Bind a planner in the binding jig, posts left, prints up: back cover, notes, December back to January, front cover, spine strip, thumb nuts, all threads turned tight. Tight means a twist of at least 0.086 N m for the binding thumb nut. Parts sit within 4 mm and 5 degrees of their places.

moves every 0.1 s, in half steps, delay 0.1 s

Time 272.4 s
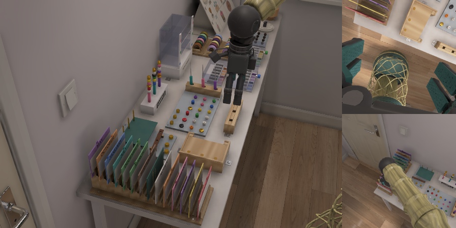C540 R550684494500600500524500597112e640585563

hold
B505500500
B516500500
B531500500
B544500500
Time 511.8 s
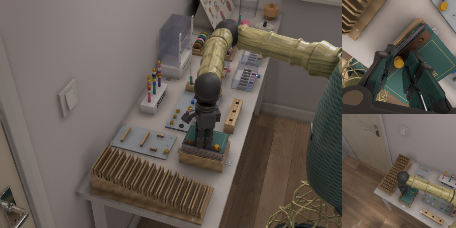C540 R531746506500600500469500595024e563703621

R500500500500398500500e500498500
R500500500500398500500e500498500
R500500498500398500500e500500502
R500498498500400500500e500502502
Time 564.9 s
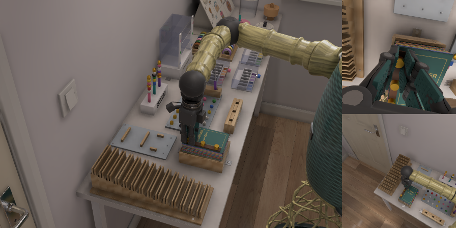C540 R519746510499600500562500578013e563701622

R500502500500604500500e500504500
R500502500500602500500e500504500
R500502500500592500500e503506503
R500502500498580500500
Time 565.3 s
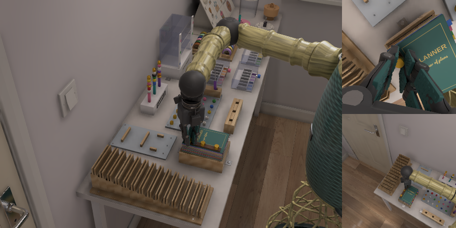C540 R519746510500600500599500516013e563702622

R500502500500552500500
R500502500500522500500
hold
hold
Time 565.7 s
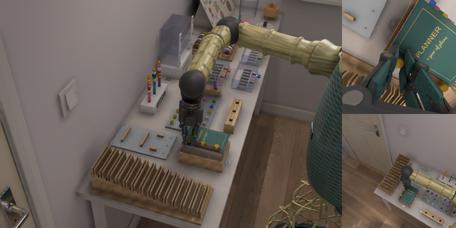C540 R519746510499600500600501491013e563701622

R500502500500498500511
hold
hold
hold
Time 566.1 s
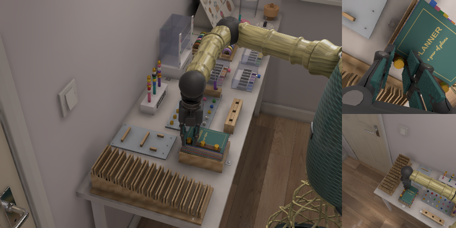C540 R519747510499600500600501492024e563701622

R502498500500492500500e500506500
R500498500500464500500e500506500
R500498500500436500500
R500498498500416500500e500496502
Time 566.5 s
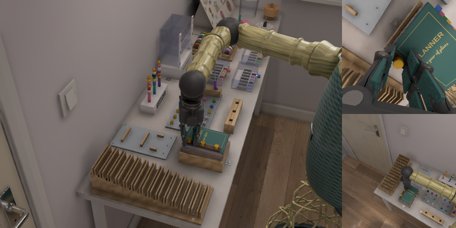C540 R519746511500600500599500517024e563701622

R500498498500402500500e500502500
R500500500500398500500e500500500
R500500500500398500500e500498500
R502498500500398500500e500498500
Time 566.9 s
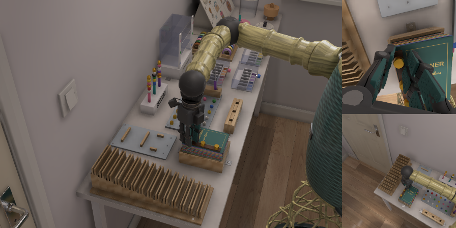C540 R519746510500600500561500579024e563701622

R500498498500396500500e500500502
R500500498500396500500e500500502
R500500500500398500500e500498500
R500500500500398502500e500496500
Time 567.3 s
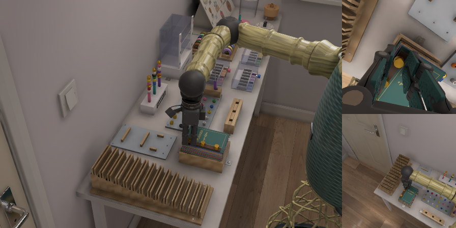C540 R519746510500600500488500599024e563701622

R500500500500398502500e500496500
R500500500500396500500e500498500
R500498498500396500500e500496502
R500500498500398500500e500498502
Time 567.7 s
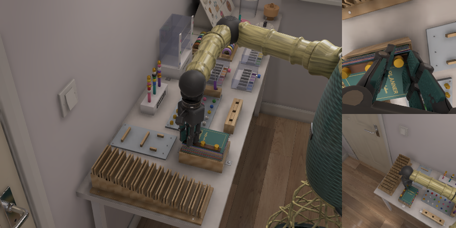C540 R519746510500600500423500563024e563700622

R500500500500398500500e500500500
R500500500500398500500e500498500
R502500500500396500500e500498500
R502498500500396500500e500498500
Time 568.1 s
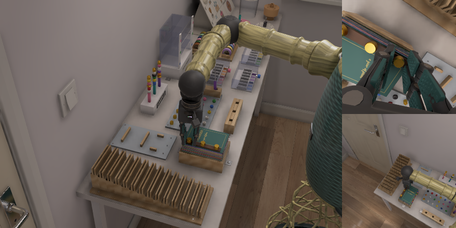C540 R519746510500600500400500492024e563700622

R500500498500396500500e500502502
R500500498500398502500e500498502
R500500500500398502500e500496500
R500500500500396500500e500498500
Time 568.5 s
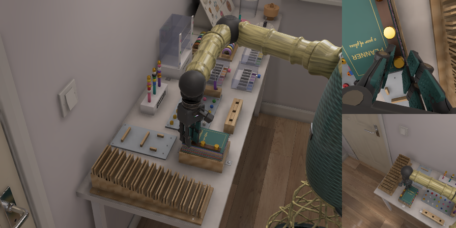C540 R519746510499600500434500425024e563700622

R500498500500398500500e500502498
R500500500500398500500e500502498
R502500500500398500500e500496500
R500500500500396500500e500496500
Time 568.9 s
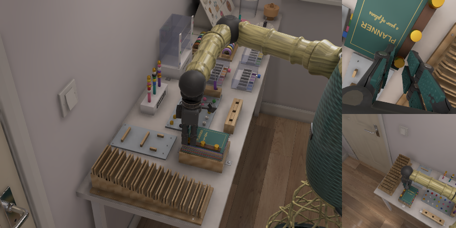C540 R519746510500600500505500400024e563699622

R500500500500396500500e500502498
R500500498500398500500e500502500
R502500498500406500500
R500500500500418500476e500500500
